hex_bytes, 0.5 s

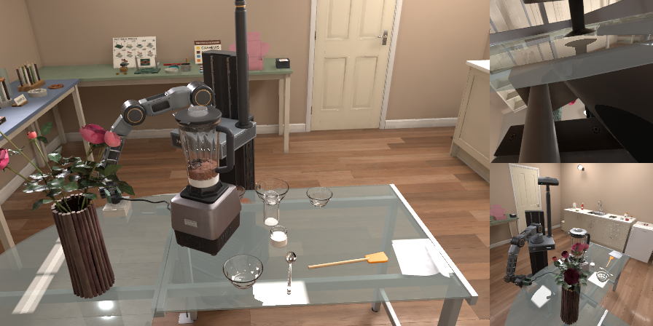R -584 859 1415, 50 4 -86, 86 1 50, 34. Base. Camera 927, -1 45 89, 100 3 0

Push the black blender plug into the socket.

8577FD812800800800FEF800800800
